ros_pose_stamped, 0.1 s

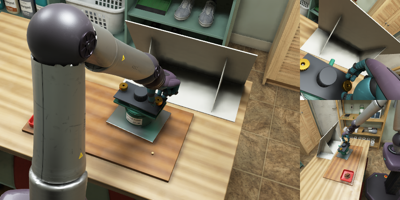R 525 -117 1029, -1 0 -100, 92 -39 -1, 32, tips 15 23 125, 24 70 126, 6 71 126, -10 41 66, -22 39 59. Base. Camera -229 -196 1836, 67 9 -73, 20 -98 6
pose: {position: {x: 0.5254, y: -0.1174, z: 1.0288}, orientation: {x: -0.835, y: -0.551, z: 0.004, w: 0.002}}
gripper: {position: 0.0325}
thumb: {thumb_x: 0.0151, thumb_y: 0.0230, thumb_z: 0.1247}
index: {index_x: 0.0240, index_y: 0.0700, index_z: 0.1259}
middle: {middle_x: 0.0065, middle_y: 0.0709, middle_z: 0.1257}
ring: {ring_x: -0.0100, ring_y: 0.0406, ring_z: 0.0655}
little: {little_x: -0.0216, little_y: 0.0393, little_z: 0.0593}
base: {forward: 0.0000, left: 0.0000, turn_left: 0.000}

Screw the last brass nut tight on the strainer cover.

pose: {position: {x: 0.5248, y: -0.1179, z: 1.0302}, orientation: {x: -0.770, y: -0.638, z: 0.001, w: 0.001}}
gripper: {position: 0.0329}
thumb: {thumb_x: 0.0149, thumb_y: 0.0232, thumb_z: 0.1247}
middle: {middle_x: 0.0065, middle_y: 0.0709, middle_z: 0.1258}
ring: {ring_x: -0.0100, ring_y: 0.0406, ring_z: 0.0657}
little: {little_x: -0.0214, little_y: 0.0393, little_z: 0.0593}
base: {forward: -0.0001, left: 0.0000, turn_left: 0.000}
